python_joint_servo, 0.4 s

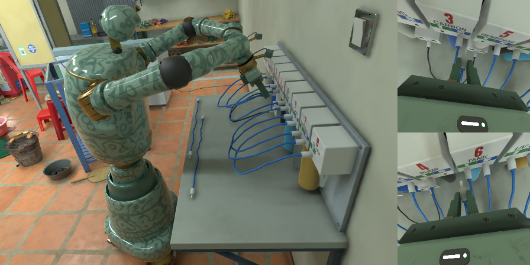R joints 123 17 -105 77 -119 85 -143, 672 -81 250, 50 -1 -87, 1 -100 1, 14. L joints 125 28 -107 83 -118 82 -146, 671 152 249, 49 0 -87, 0 -100 0, 14. Torso joints 237. Base. Camera 522 -984 664, -11 84 -53, 99 7 -11
right.servo_j([2.149, 0.294, -1.829, 1.337, -2.085, 1.479, -2.502])
right.gripper.move(0.014)
left.servo_j([2.179, 0.480, -1.869, 1.448, -2.055, 1.429, -2.552])
left.gripper.move(0.014)
torso.move(0.237)
base.move(0.000, 0.000, 0.000)

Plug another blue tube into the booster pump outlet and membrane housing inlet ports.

right.servo_j([2.108, 0.173, -1.829, 1.209, -2.084, 1.465, -2.497])
right.gripper.move(0.000)
left.servo_j([2.138, 0.371, -1.864, 1.352, -2.060, 1.415, -2.524])
left.gripper.move(0.000)
